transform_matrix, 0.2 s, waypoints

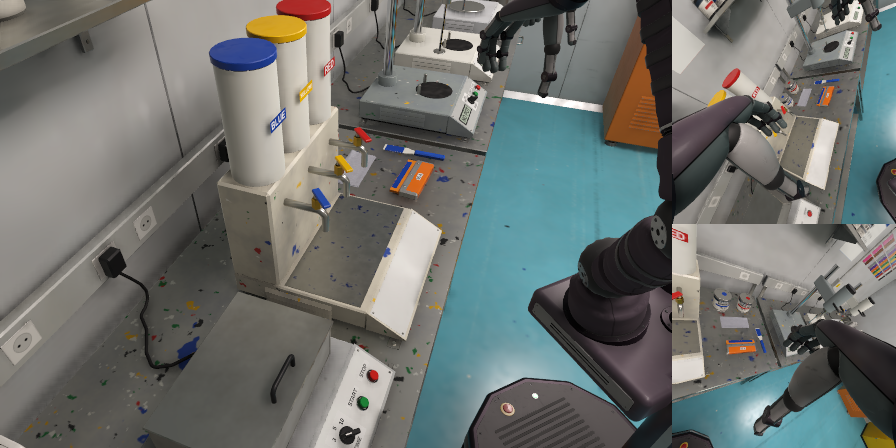R 484 70 1455, 0 0 -100, 100 0 0, 114, tips 15 -24 137, 21 109 141, 4 109 141, -13 110 136, -28 111 118. L 257 351 1494, 0 0 -100, -100 -1 0, 90, tips 15 10 140, 21 -95 141, 4 -95 141, -12 -96 136, -27 -96 121. Camera -318 940 1839, 69 -31 -66, -41 -91 0
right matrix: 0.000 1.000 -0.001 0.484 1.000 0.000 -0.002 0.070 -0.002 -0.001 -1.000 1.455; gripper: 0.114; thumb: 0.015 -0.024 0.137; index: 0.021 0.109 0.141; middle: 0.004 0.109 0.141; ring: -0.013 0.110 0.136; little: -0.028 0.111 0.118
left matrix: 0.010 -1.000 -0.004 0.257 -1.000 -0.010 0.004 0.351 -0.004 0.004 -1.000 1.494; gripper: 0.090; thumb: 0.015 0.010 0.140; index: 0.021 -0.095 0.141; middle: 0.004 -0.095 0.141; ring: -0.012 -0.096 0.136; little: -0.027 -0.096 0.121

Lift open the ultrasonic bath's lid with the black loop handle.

right matrix: 0.000 1.000 0.000 0.484 1.000 0.000 -0.001 0.070 -0.001 0.000 -1.000 1.455
left matrix: 0.091 -0.996 -0.012 0.260 -0.994 -0.091 0.058 0.399 -0.059 0.006 -0.998 1.452; gripper: 0.069; thumb: 0.015 -0.002 0.140; index: 0.021 -0.082 0.141; middle: 0.004 -0.083 0.141; ring: -0.012 -0.083 0.136; little: -0.027 -0.085 0.121
